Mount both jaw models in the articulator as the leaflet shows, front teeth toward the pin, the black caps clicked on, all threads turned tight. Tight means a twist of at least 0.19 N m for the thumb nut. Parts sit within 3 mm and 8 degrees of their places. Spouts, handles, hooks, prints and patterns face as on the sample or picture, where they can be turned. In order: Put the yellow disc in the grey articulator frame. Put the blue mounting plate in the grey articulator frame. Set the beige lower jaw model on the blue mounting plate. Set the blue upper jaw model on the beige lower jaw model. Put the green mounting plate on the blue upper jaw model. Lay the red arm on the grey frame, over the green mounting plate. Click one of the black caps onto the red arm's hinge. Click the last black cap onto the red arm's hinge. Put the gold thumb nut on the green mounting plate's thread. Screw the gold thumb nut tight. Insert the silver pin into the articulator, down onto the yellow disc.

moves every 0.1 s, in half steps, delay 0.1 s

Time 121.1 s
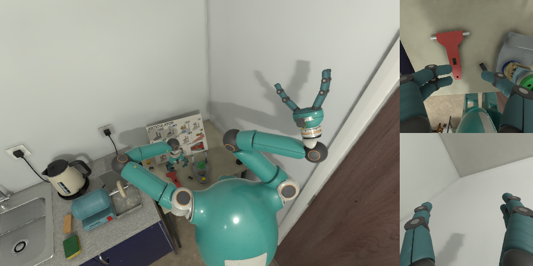C546 R572591386478423560567444452126t500425646i512574647m488574647e525660390 L448776434500600500592500538048t500535634i512469631m488469631e396692385

L460564493501484501500t500499498i500501500m500501500
L469560495500488500500t500497498i500503499m500503499e493514496
L479548496500492500500t500500498i500498501m500498501e497512503
L489532498
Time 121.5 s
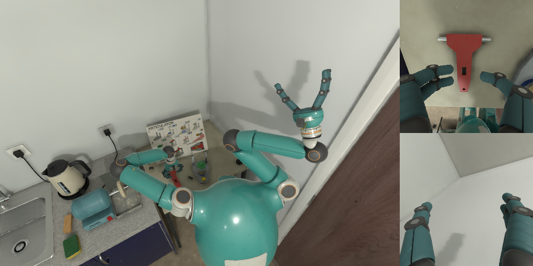C546 R572591386478423560567444452126t500425646i512574647m488574647e525660389 L440788432500600500588500548042t500531631i512472630m488471630e394696384

L494522497500498500500
Lm500499500
L500502500i500499500
hold
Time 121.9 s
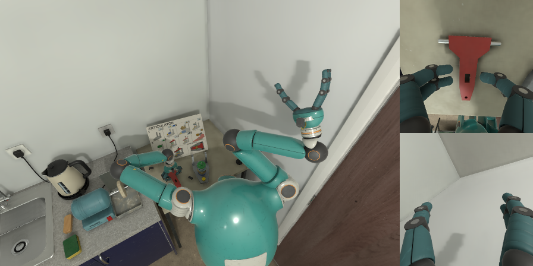C546 R572591386478423560567444452126t500425646i512574647m488574647e525660390 L439792432500600500587500549044t500531630i512470631m488470631e394697384

hold
L503508500
L504516498
L506524497
L507528498
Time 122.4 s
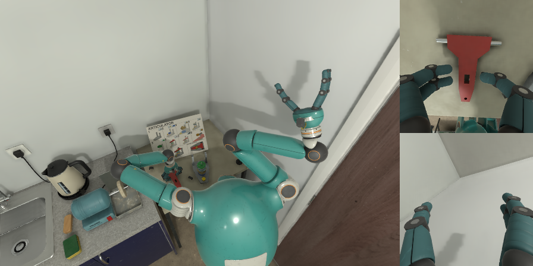C546 R572591386478423560567444452126t500425646i512574647m488574647e525660390 L440794432500600500587500549045t500531630i512469631m488469631e394698385

L504522498
L500512500
L500504500
L500502500
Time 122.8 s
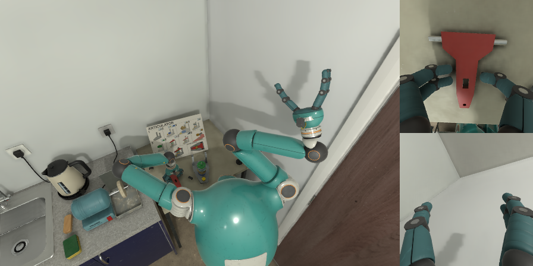C546 R572591386478423560567444452126t500425646i512574647m488574647e525660390 L440798432500600500587500549045t500531630i512469631m488469631e395700387

hold
Lt500495500i500505500m500504500
Lt500494500m500505500
Li500505500m500505500
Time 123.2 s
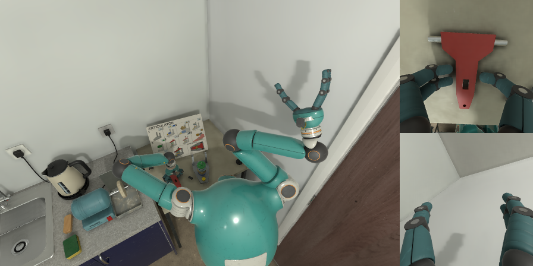C546 R572591386478423560567444452126t500425646i512574647m488574647e525660390 L440799432500600500587500549041t500529630i512471631m488471631e395700387

Lt500496500i500505500m500505500
Li500505500m500505500
Lt500498500i500505500m500505500
Lt500502500i500501500m500501500
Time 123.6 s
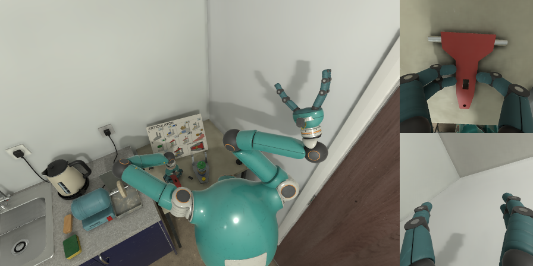C546 R572591386478423560567444452126t500425646i512574647m488574647e525660390 L440798432500600500587500549031t500525630i512477631m488477631e395700387

Lt500499499i500502499m500502499
Lt500499498i500502498
Lt500496498i500503498m500503499
Li500503499
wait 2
L503494500i500502500
L506484500
L520462499501504501500
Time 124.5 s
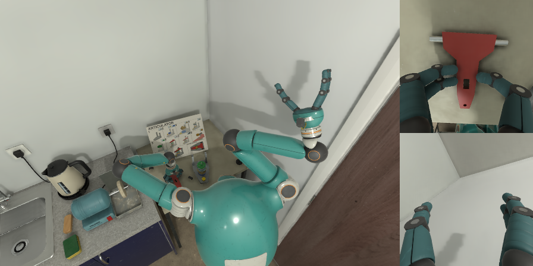C546 R572591386478423560567444452126t500425646i512574647m488574647e525660390 L441798432500600500587500549029t500525629i512478630m488478630e395700387

L537442499501508501500t500496499i500504499m500504499
L557422501500510500500t500495499e516466512
L575412502499514499500t500494498i500505498m500505498e526460525
L587414507499518501500t500493497i500505498m500505498e538460541
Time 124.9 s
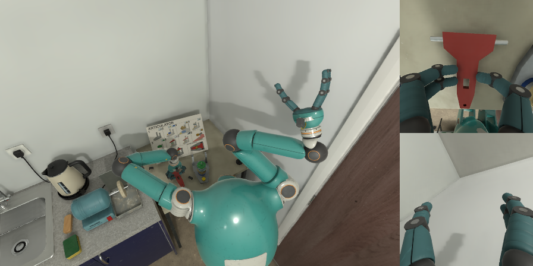C546 R572591386478423560567444452126t500425646i512574647m488574647e525660390 L448787431500600501589500545029t500525630i512478631m488478631e396695388

L592422513499520501500i500506498m500506498e547464552
L593436518499520499500t500492497e553468555
L591448525499520499500e560474559
L586464531500518500500t500491496i500507497m500507497e563480559
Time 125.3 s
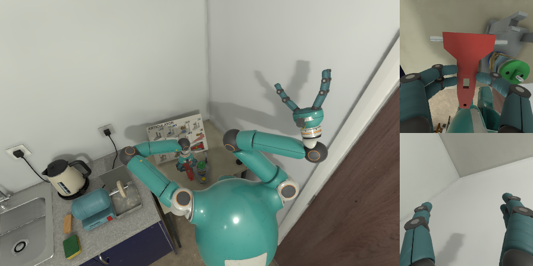C546 R572591387478423560567444452126t500425646i512574647m488574647e525660390 L467770434500600500595500532029t500525630i512478631m488478631e406687398

L576482533500516500500e561490555
L560496529500514500500
L543502524501510499500
L524510512
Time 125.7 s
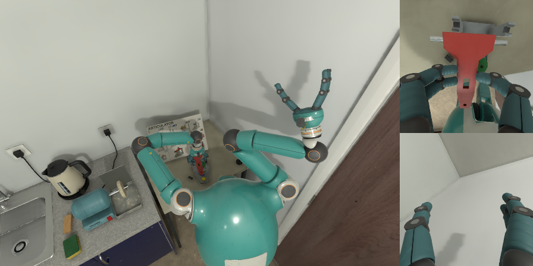C546 R572591386478423560567444452126t500425646i512574647m488574647e525660390 L485765441499600500598501519029t500525630i512478631m488478631e421685411

L510508507500502500500
L503506503500502500500
hold
hold
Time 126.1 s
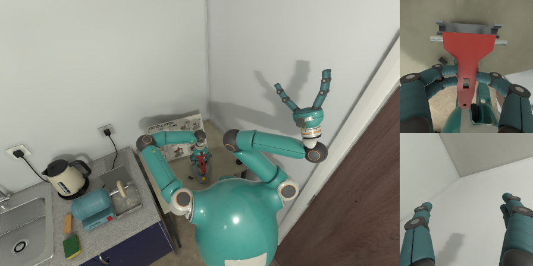C546 R572591386478423560567444452126t500425646i512574647m488574647e525660390 L487767442499600500598501517029t500525630i512478631m488478631e422686413

hold
L499498501
L499498507
L498500511
L496500510
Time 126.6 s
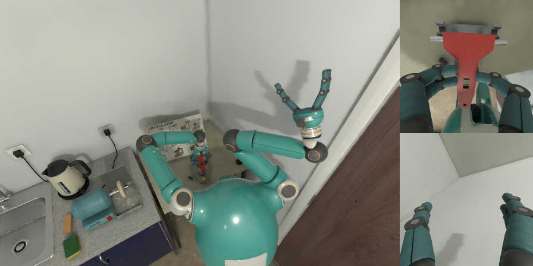C546 R572591386478423560567444452126t500425646i512574647m488574647e525660390 L487767443500600500598500517029t500525630i512478631m488478631e422686413

L496500510501500499500
L498498511
L497500509
L497504506501500501500
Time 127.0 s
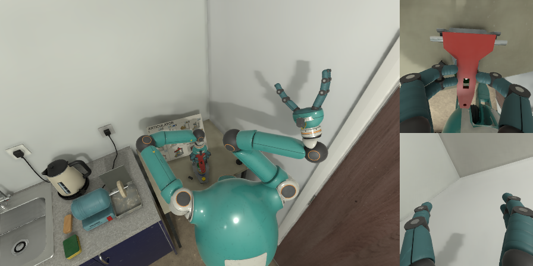C546 R572591386478423560567444452126t500425646i512574647m488574647e525660390 L486767445500600500598500517029t500525630i512478631m488478631e422687413

L499508504
L501510501
L500512500
L499512499
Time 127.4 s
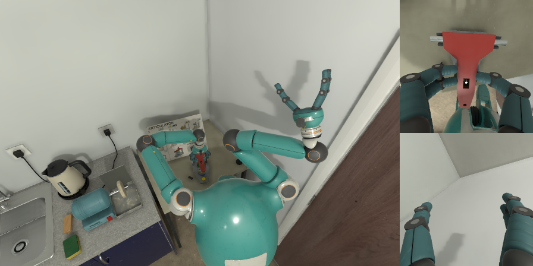C546 R572591386478423560567444452126t500425646i512574647m488574647e525660390 L486769446500600501598500517029t500525630i512478631m488478631e422688413

L500512500
L501512499
L500510500
L500510500
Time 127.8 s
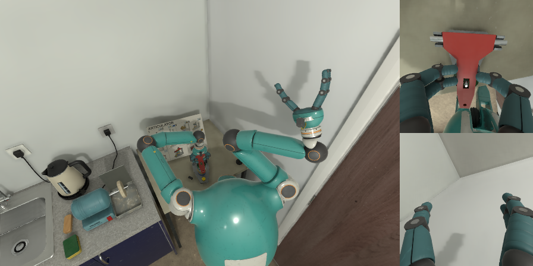C546 R572591386478423560567444452126t500425646i512574647m488574647e525660390 L486771446500600501598500517029t500525630i512478631m488478631e422689414

L500508500
L500506500
L500500500
hold
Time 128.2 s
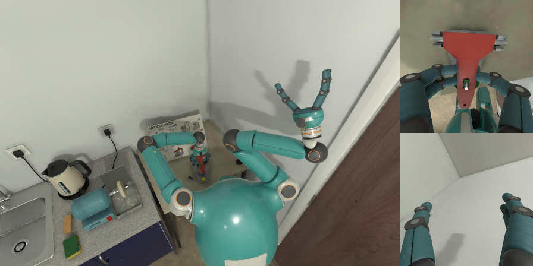C546 R572591386478423560567444452126t500425646i512574647m488574647e525660390 L486772446500600501598500517029t500525630i512478631m488478631e422690414

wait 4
Lt500494497i500505498m500505498
Lt500499500i500501500m500501500
Lt500501500i500499500m500499500
Lt500503500i500497500m500497500
Lt500504500i500496500m500496500
Lt500507500i500491500m500491500
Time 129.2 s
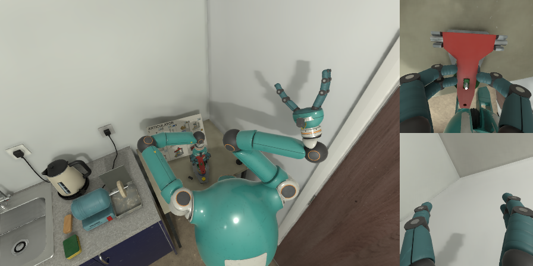C546 R572591386478423560567444452126t500425646i512574647m488574647e525660390 L486772446500600501598500517032t500526630i512477631m488477631e422690414

Lm500493500
hold
Lt500501499i500498499
hold
